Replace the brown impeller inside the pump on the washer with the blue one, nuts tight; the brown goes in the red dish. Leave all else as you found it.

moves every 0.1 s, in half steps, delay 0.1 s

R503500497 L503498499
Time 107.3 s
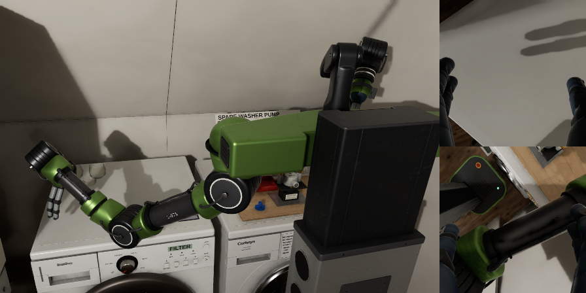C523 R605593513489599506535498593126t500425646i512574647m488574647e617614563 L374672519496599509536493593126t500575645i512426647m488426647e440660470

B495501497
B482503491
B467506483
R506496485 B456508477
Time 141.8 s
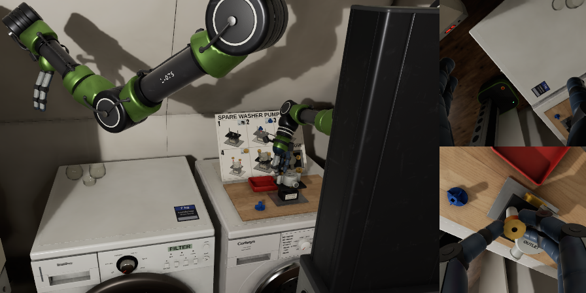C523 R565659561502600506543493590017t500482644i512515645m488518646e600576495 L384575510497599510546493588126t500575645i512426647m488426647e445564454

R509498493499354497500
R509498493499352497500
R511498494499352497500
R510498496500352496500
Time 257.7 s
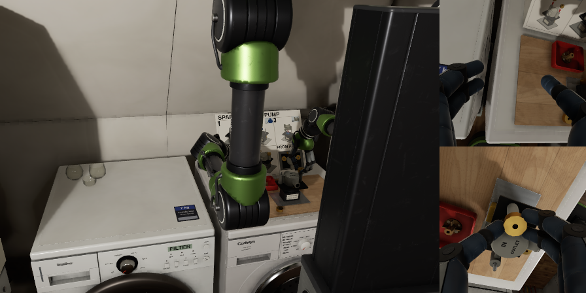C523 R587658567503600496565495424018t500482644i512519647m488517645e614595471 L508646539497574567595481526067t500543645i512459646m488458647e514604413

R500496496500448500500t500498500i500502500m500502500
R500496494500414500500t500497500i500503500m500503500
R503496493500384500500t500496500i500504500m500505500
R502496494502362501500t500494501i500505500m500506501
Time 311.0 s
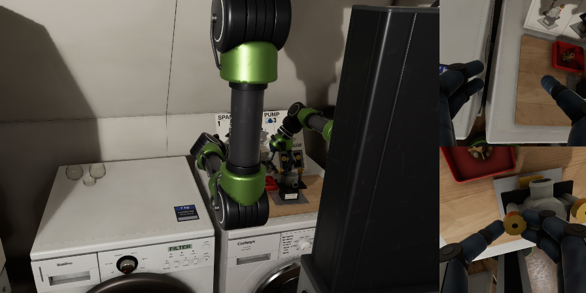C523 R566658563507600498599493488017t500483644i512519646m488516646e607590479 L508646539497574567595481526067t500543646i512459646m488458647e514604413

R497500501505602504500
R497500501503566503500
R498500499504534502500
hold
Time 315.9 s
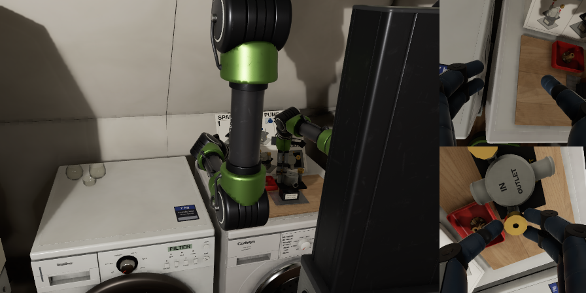C523 R567658564500600495491495401020t500482644i512520646m488518646e603593472 L508646539497574567595481526067t500543646i512459646m488458647e514604413

Rt500508496i500489497m500493497
Rt500506498i500491498m500494498
R503498499500504500500t500506498i500491498m500494498
R503498497500522500500t500507497i500490497m500493497
R503498497500548500500t500508497
R503498497500584500500t500509497i500489497m500492498
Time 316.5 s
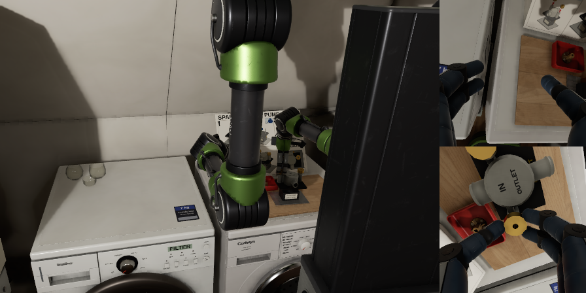C523 R567658564499600495485495401018t500483644i512519646m488517646e602593472 L508646539497574567595481526067t500543645i512459646m488458647e514604413

R506498496500614500500t500505499i500493498m500495499
R506498496500634500500
R507498494500644500500t500506498
R507500494501648498500t500507497
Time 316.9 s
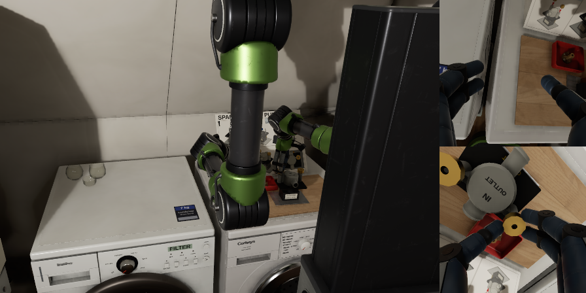C523 R567658564495600495432493427018t500482644i512518646m488516646e597588479 L508646539497574567595481526067t500543645i512459646m488458647e514604413

R507498494501648498500t500509497i500493498m500494498
R506498492501648498500t500510497i500492498m500493498
R506498490500648500500
R506498490500650500500
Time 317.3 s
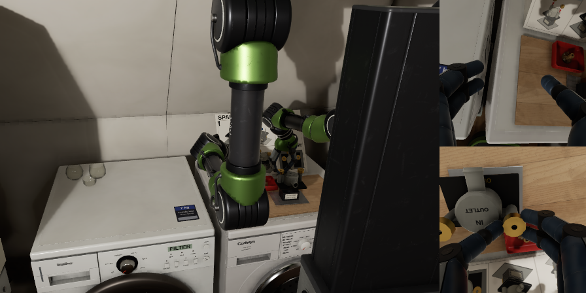C523 R567659563493600501400493499017t500482644i512517646m488516646e592578490 L508646539497574567595481526067t500543645i512459646m488458647e514604413

R505498489497650501500i500492497
R505498489497650501500
R503498488497648501500
R503498488497648501500
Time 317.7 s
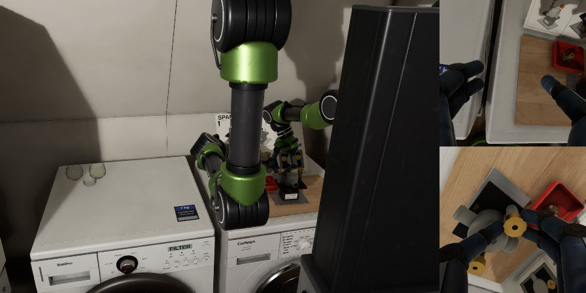C523 R567659563495600506431492572017t500483644i512518646m488517646e592569499 L508646539497574567595481526067t500543646i512459646m488458647e514604413

R502498490497650503500
R500498489495650502500i500490497m500491497
R499498491495650502500
R499498493497650503500
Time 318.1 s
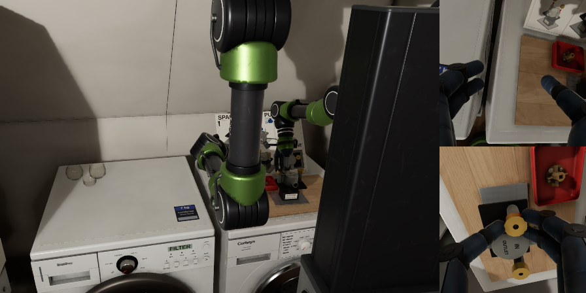C523 R567659562500600507506493600017t500484644i512519646m488517646e598572499 L508646539497574567595481526067t500543645i512459646m488458647e514604413

R498498495497650503500
R498498495498650504500
R497498497498650504500
R496498498500650504500
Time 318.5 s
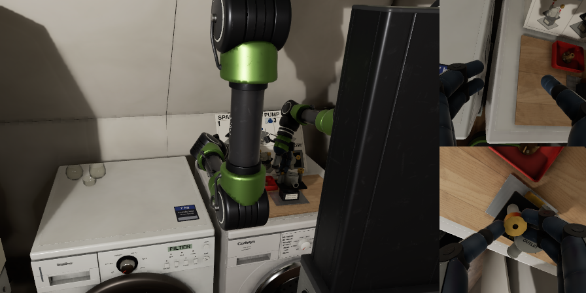C523 R567659562505600504576494564017t500483644i512518646m488517646e604583489 L508646539497574567595481526067t500543645i512459646m488458647e514604413

R496498498501650503500
R497498501501650503500
R497498501503646503500
R498498504503626503500
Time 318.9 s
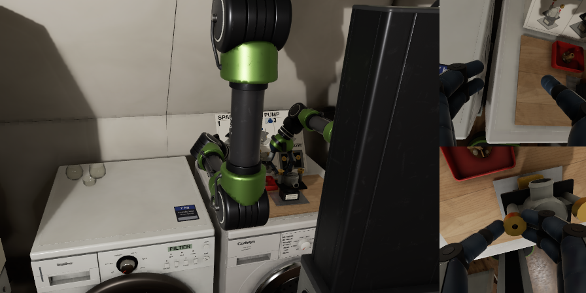C523 R566659562506600498599493488017t500483644i512518646m488517646e607591478 L508646539497574567595481526067t500543646i512459646m488458647e514604413

R498498504506602502500
R498498504506566502500
hold
hold
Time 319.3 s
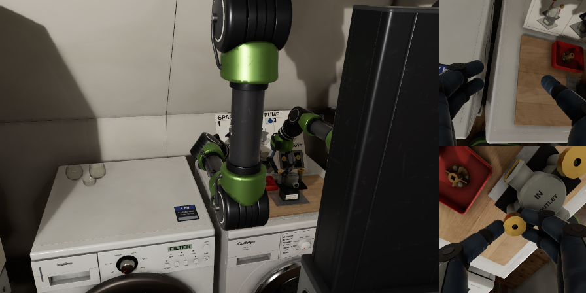C523 R566659562504600496580494440017t500483644i512518646m488517646e608593473 L508646539497574567595481526067t500543646i512459646m488458647e514604413

hold
hold
R497498501503500499500
hold
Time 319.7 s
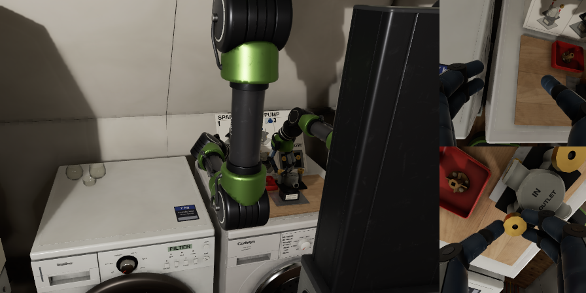C523 R566659562503600496577495437017t500483644i512518646m488517646e608594472 L508646539497574567595481526067t500543646i512459646m488458647e514604413

hold
hold
R500496500503496499500t500507497i500492497m500494498
R500496500503490499500t500502499i500497499m500498499
R500496500503470499500t500499500i500501500m500501500
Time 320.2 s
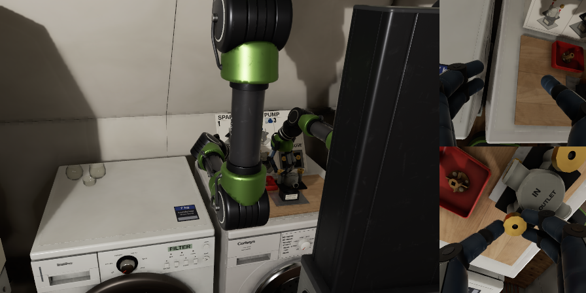C523 R566659562503600496578495438018t500482644i512519646m488517646e608594472 L508646539497574567595481526067t500543645i512459646m488458647e514604413

R501496498503444499500t500498500i500502500m500502500
R502494494503406499500t500497500i500503500m500503500
R503494493503376499500t500496500i500503500m500504500
R504492495502354501500t500493501i500505500m500507500
